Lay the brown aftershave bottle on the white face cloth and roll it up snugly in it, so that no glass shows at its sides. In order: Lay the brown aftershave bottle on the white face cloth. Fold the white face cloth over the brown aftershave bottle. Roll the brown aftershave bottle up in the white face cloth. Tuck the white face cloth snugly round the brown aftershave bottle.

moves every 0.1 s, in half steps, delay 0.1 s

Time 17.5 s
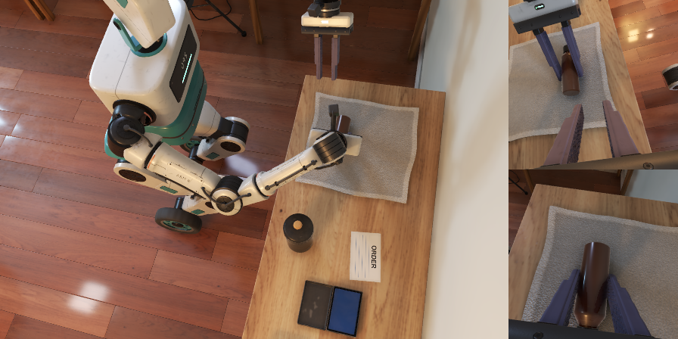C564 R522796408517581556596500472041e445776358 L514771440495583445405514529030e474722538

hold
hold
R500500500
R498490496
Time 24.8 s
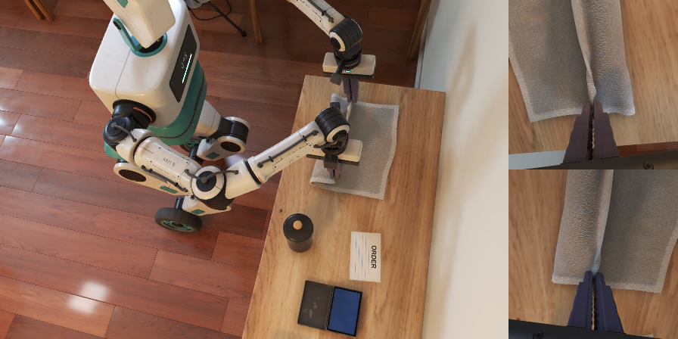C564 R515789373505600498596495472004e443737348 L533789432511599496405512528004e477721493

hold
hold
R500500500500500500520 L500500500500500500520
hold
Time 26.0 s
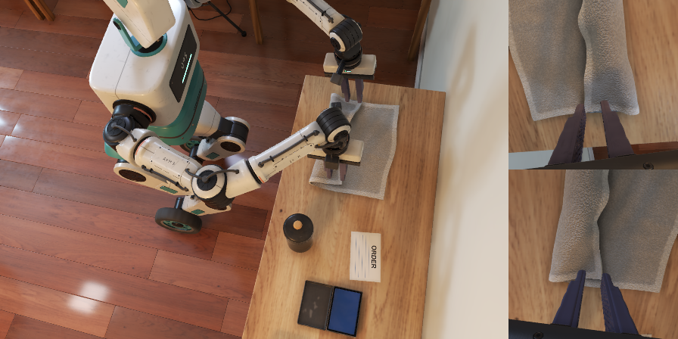C564 R516789373505600498596495472024e443737349 L534789432513599496405514528024e477721493

R515460500507498495500 L516460496490500496500
R508460509517496489500 L506460498483502505500
R501472517528496479500e462506447 L496472502476504515500
R493488529539494470500e440530419 L490488502467504525500
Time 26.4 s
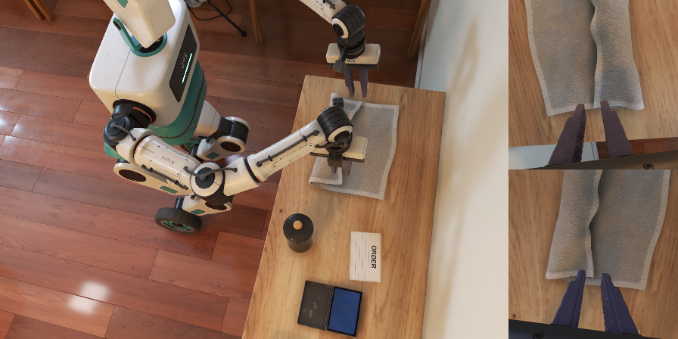C564 R519780374511599507596491473024e443735349 L536780431513598486405516528024e477719495

R489496535548494464500e422552409 L488496503468504527500
R487496536550494464500 L490498502476504521500
R485494537551496461500 L494500501488502512500
R485494537551498461500 L498502501495500504500
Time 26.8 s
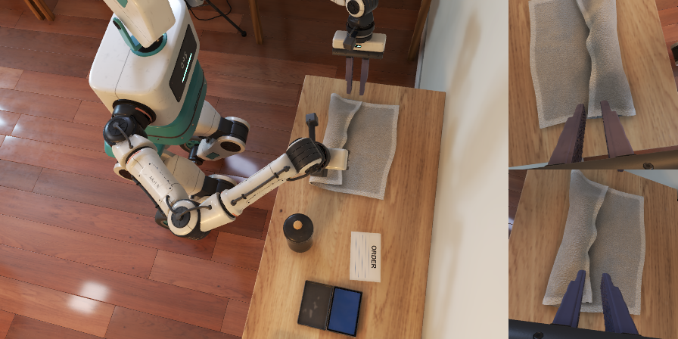C564 R516779381535585540593476471024e428744332 L534779432496594467404506528024e480724503

R487492536551502461500
R489488535550506459500
R490486533548510460500
R494484531546514461500
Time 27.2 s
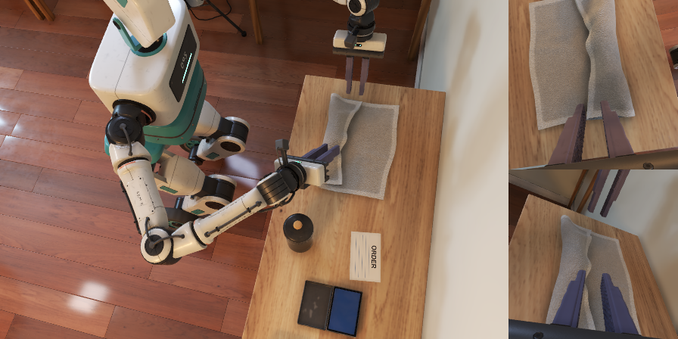C564 R513777389558551564582462457024e408758321 L534780432495594466404505528024e480725504

R500484530545520463500
R505484528544528466500
R509486522540532472500
R510486519534532479500e504498500
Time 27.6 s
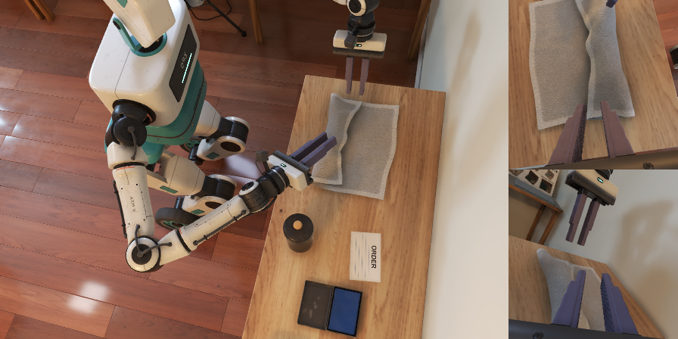C564 R513774395577511562561461431024e395768319 L534779432495594466404505528024e480725504

R510486519530532483500e524486501
R513486514527538486500e541504511
R515492515530546489500e561536526
R518500516530552498500e581552542
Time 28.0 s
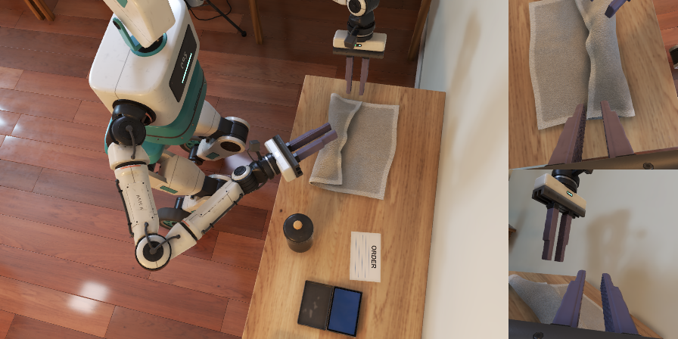C564 R516771399591489540536473410024e399768320 L534780432495594466404505528024e480725504

R518506516529554507500e595558560
R517514515525552518500
R516522517521550528500 L500500500
R514526518517544536500
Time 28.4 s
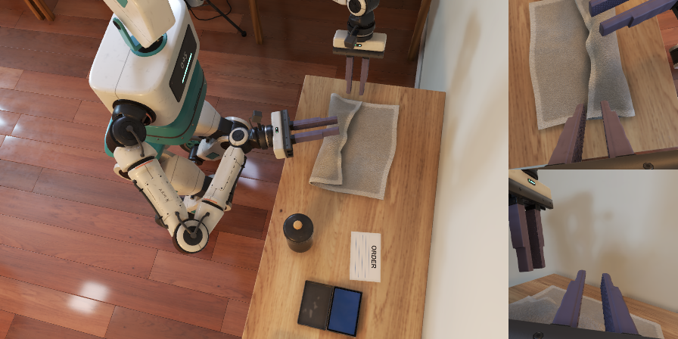C564 R520774404600494500500494400024e419780333 L534779432495594466404505528024e480725504

R510526519515538541500e573556617
R506524515511530537500e543572616
R504520509507520527500e521556591
R502510504504512514500e509526553
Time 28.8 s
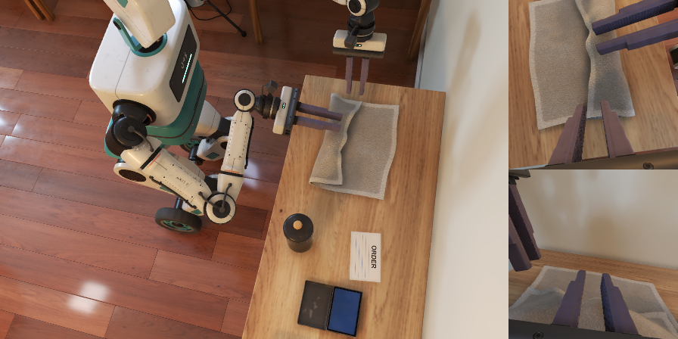C564 R522779408594522476475500403024e434792356 L534780432495594466404505528024e480725504

Re504508520
hold
hold
hold
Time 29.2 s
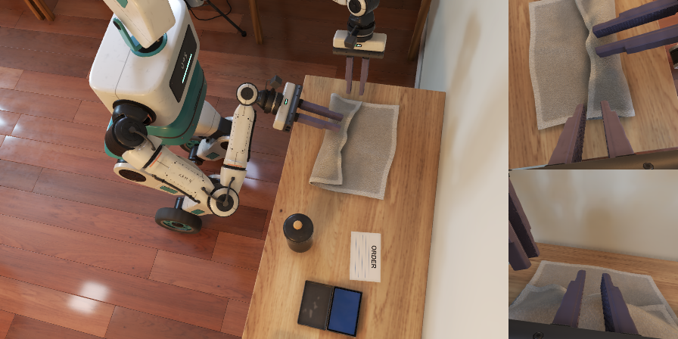C564 R522780408593526472471500404024e436795363 L534780432495594466404505528024e480725504

hold
R500510500500500500521e493510503
R498520501e483522507
R494526502e477532512
R496526502e474536515
